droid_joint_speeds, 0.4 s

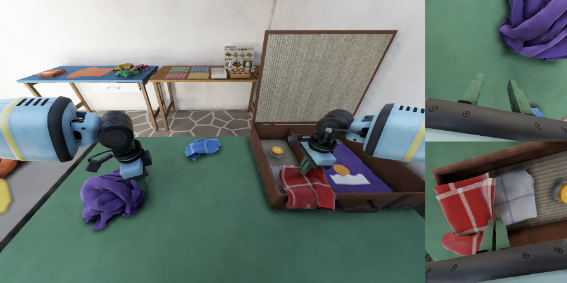R joints 127 55 -120 98 -82 73 -51, 499 -342 942, 0 1 -100, 100 1 0, 3. L joints 133 46 -121 116 99 -71 -6, 437 226 970, 0 0 -100, 94 35 0, 45. Torso joints 454. Base. Head 0 41. Camera 169 0 1377, 75 0 -66, 0 -100 0

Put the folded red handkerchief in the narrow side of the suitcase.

[-0.11, -0.14, 0.02, -0.24, 0.09, 0.01, -0.12, 1.00, 0.00, 0.00, 0.00, 0.00, 0.00, 0.00, 0.00, 0.59, 0.000, 0.000, 0.000, 0.000, 0.00, 0.00]
